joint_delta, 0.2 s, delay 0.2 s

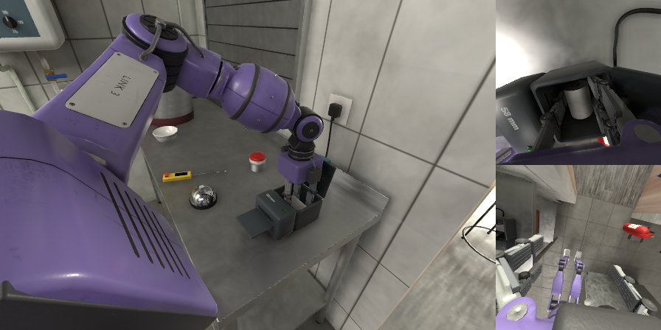R joints 147 50 -87 80 -64 97 -118, 608 10 325, 0 0 -100, 0 -100 0, 128. L joints -39 123 49 96 110 -60 -68, 539 404 38, 1 -4 -100, 100 0 1, 45. Torso joints 347. Camera 173 75 490, 44 71 -56, 85 -53 0

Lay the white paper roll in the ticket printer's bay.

R500501500502500500501500 L509496501503498488503511
